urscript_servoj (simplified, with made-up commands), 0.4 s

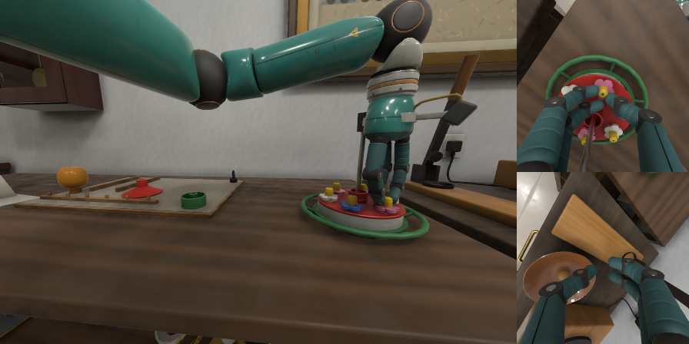R joints 131 66 -101 63 -56 68 134, 694 -243 159, 25 31 -92, 37 85 39, 15, tips 0 -17 145, 12 16 147, -12 16 147. L joints 109 41 -64 95 -93 96 -125, 509 17 62, 3 -4 -100, -93 38 -4, 4, tips 0 11 145, 12 -13 146, -12 -6 145. Torso joints 366. Base. Head 31 10. Camera 172 48 145, 84 51 -17, 52 -85 0
right: servoj([2.2860, 1.1516, -1.7541, 1.1022, -0.9753, 1.1851, 2.3433])
right: rq_move(224)
right: set_thumb([0.000, -0.017, 0.145])
right: set_index([0.012, 0.016, 0.147])
right: set_middle([-0.012, 0.016, 0.147])
left: servoj([1.9022, 0.7227, -1.1118, 1.6578, -1.6275, 1.6784, -2.1900])
left: rq_move(248)
left: set_thumb([0.000, 0.011, 0.145])
left: set_index([0.012, -0.013, 0.146])
left: set_middle([-0.012, -0.006, 0.145])
set_torso([0.366])
set_base([0.000, 0.000, 0.0000])
set_head([0.5464, 0.1719])

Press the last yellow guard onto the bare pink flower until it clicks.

left: servoj([1.9087, 0.7222, -1.1084, 1.6573, -1.6213, 1.6835, -2.1882])
left: rq_move(255)
left: set_thumb([0.000, 0.006, 0.144])
left: set_index([0.012, -0.006, 0.144])
left: set_middle([-0.012, -0.005, 0.145])
set_head([0.5443, 0.1719])
